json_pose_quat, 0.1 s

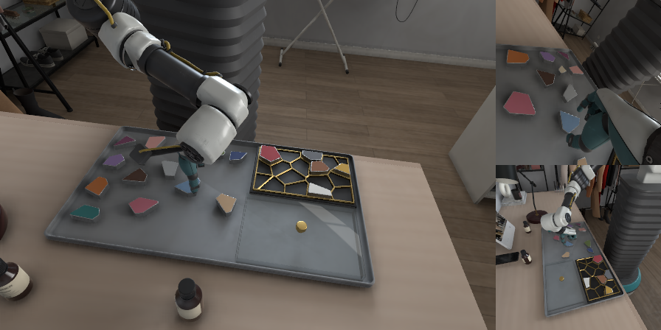R 210 -501 49, 0 0 -100, -70 71 0, 31, tips 15 15 124, 15 78 125, 7 44 74, -10 40 66, -21 39 59. Base. Camera 488 -883 544, -25 67 -70, 92 40 5
{"arm": {"position": [0.210, -0.501, 0.049], "rotation": [0.001, 0.381, -0.924, -0.001], "gripper": 0.031, "thumb": [0.015, 0.015, 0.124], "index": [0.015, 0.078, 0.125], "middle": [0.007, 0.044, 0.074], "ring": [-0.010, 0.040, 0.066], "little": [-0.021, 0.039, 0.059]}, "base": [0.000, 0.000, 0.000]}

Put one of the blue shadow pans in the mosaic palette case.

{"arm": {"position": [0.208, -0.504, 0.042], "rotation": [0.000, 0.392, -0.920, -0.001], "thumb": [0.015, 0.015, 0.125], "ring": [-0.010, 0.040, 0.067]}}
